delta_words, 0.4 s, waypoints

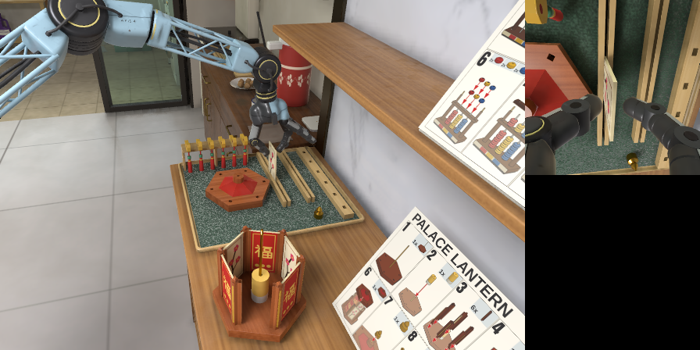R 53 621 1059, 14 99 6, 95 -15 28, 22, tips 0 -23 175, 30 123 158, 0 22 178, -30 124 157. Base. Camera 1533, 2 57 82, 100 -3 0

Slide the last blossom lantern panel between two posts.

R down 7 tipleft 1 open 1t500501500i500502498m500499500r500499501 B500500500
